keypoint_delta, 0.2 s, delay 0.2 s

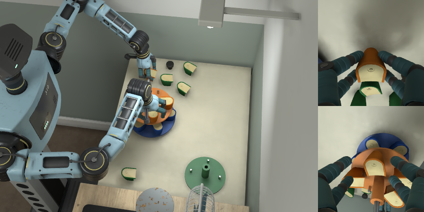R -75 1347 845, 16 97 17, -99 16 0, 60, tips 19 -38 131, 19 38 131, -19 39 131, -19 -39 131. L -102 1483 1143, 14 99 -3, 23 0 97, 20, tips 19 18 128, 19 -18 129, -19 -26 131, -19 27 131. Base. Camera 1537, -3 84 54, 100 4 0

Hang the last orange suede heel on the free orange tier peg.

R530506382522493465550482572t500499500i500500500m500500500r500500500 L517430463497499461485499507t499481492i500532482m500543477r500456476 B500500500
